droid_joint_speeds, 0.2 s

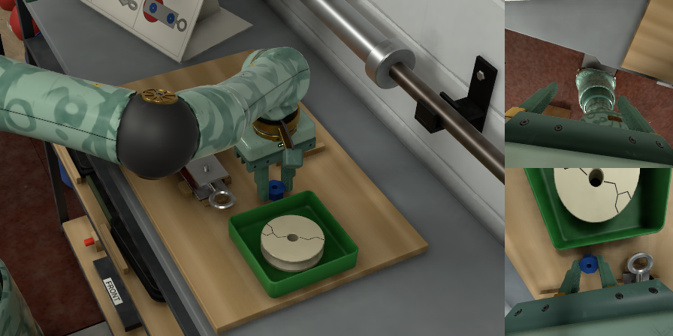R joints 101 57 -110 93 -115 82 -75, 521 -349 35, 4 0 -100, -100 3 -4, 31. L joints 120 43 -94 140 139 -103 127, 316 146 201, 0 0 -100, 0 -100 0, 110. Torso joints 285. Camera 14 -1127 909, 38 64 -67, 86 -50 2

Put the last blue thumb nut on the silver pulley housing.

[0.03, 0.02, -0.01, 0.03, 0.00, 0.02, -0.09, 0.81, 0.00, 0.00, 0.00, 0.00, 0.00, 0.00, 0.00, 0.00, 0.000]
